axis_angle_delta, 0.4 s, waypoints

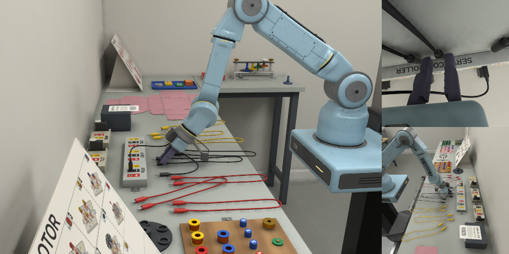R 630 12 21, 62 4 -79, -6 100 0, 18. Base. Camera 711 1104 511, -14 -93 -33, -99 14 2

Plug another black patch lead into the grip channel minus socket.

position: 0.0 0.1 -0.4; rotation: -0.23 -0.61 0.76 0.4
base: 0.0 0.0 0.0
